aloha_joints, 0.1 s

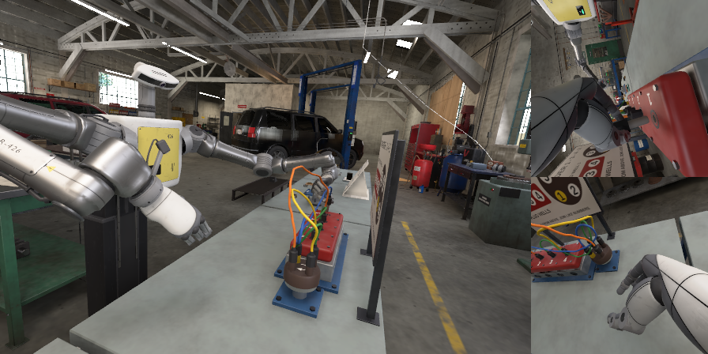R joints 76 100 -97 108 -35 37 -162, 523 -316 224, -24 77 -59, 90 -4 -43, 22, tips 14 24 134, 17 78 135, 7 47 80, -11 43 71. L joints 53 48 -16 53 124 -95 -145, 747 311 177, 57 -69 -44, 73 67 -11, 7, tips 16 -33 134, 17 -65 136, 7 -48 67, -11 -47 60. Torso joints 739. Base. Camera 871 -805 461, -34 92 -18, 93 36 8
[0.924, 0.830, -0.286, 0.923, 2.164, -1.665, -2.527, 0.07, 0.016, -0.033, 0.134, 0.017, -0.065, 0.136, 0.007, -0.048, 0.067, -0.011, -0.047, 0.060, 1.322, 1.740, -1.690, 1.877, -0.614, 0.644, -2.825, 0.21, 0.014, 0.024, 0.134, 0.017, 0.078, 0.135, 0.007, 0.047, 0.080, -0.011, 0.043, 0.071, 0.739, 0.000, 0.000, 0.000]

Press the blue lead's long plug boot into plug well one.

[0.907, 0.831, -0.271, 0.935, 2.168, -1.657, -2.559, 0.00, 0.022, -0.066, 0.120, 0.023, -0.033, 0.120, 0.007, -0.049, 0.067, -0.011, -0.046, 0.060, 1.322, 1.740, -1.690, 1.877, -0.614, 0.644, -2.825, 0.22, 0.015, 0.024, 0.134, 0.017, 0.077, 0.135, 0.006, 0.047, 0.079, -0.011, 0.043, 0.071, 0.739, 0.000, 0.000, 0.000]
